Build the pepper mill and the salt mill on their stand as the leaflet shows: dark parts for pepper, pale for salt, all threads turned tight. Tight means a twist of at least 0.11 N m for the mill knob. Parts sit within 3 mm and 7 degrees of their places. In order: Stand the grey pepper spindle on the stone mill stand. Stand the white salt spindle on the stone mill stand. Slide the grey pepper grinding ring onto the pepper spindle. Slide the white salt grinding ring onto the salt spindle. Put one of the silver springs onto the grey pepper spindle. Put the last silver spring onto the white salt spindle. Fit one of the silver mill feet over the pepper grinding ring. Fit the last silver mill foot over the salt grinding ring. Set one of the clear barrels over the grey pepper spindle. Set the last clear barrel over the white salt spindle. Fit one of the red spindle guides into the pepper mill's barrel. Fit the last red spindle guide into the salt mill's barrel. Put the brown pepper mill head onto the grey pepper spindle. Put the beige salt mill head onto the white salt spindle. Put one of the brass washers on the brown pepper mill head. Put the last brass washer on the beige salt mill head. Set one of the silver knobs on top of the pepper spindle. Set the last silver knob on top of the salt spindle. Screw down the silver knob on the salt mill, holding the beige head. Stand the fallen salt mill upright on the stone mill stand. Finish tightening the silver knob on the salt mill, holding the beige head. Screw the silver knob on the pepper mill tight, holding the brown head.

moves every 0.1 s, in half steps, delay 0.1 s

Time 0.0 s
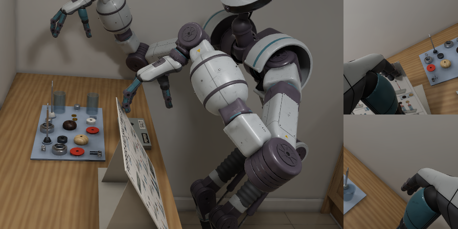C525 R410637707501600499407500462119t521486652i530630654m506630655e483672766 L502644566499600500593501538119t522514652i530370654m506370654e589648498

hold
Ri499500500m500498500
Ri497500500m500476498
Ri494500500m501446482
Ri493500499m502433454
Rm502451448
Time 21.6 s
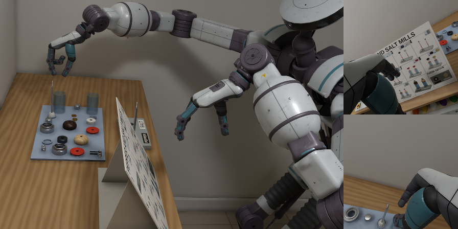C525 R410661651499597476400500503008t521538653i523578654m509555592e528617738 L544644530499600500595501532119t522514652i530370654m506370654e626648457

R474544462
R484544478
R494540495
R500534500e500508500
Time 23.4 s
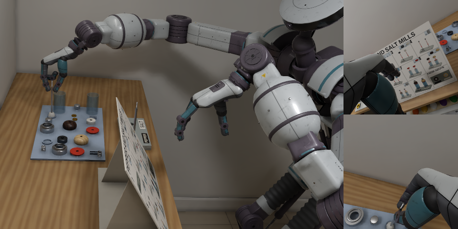C525 R406675644499597476400500503000t522544653i525572655m509555592e523622731 L544644530499600500595501532119t522514652i530370654m506370654e626648457

Rt499504500i500496500
Rt500502499i500498499
Rt501508497i502492497m500500498
Rt502514494i503486494m500499496
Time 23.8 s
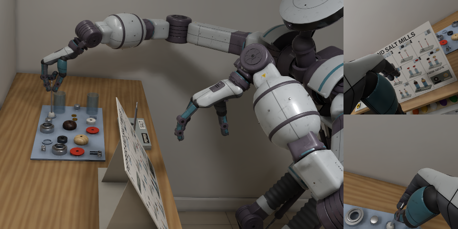C525 R406675644499597476400500503000t521547653i524570655m509555592e523622731 L544644530499600500595501532119t522514652i530370654m506370654e626648457

Rt502516494i503485494
R500498500m500500496
R500486500m500500496
R503470499m500500496
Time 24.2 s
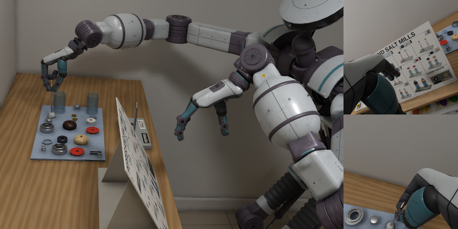C525 R406675644499597476400500503000t522548652i526569654m509554588e523622731 L543644530499600500595501532119t522514652i530370654m506370654e626648457

R520450501m500500496
R543440504
R574446508500494500500m500500496e531476549
R597466511501488498500e547482566
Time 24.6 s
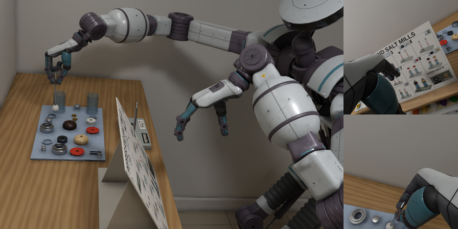C525 R411665645499597476400499503000t522548652i526569654m509554583e525619734 L543644530499600500595500532119t522514652i530370654m506370654e626648457

R611488511499480497500m500501497e555494573
R612500509499476497500e557502569
R612512509499470497500e557504565
R610514508499468497500e557504560
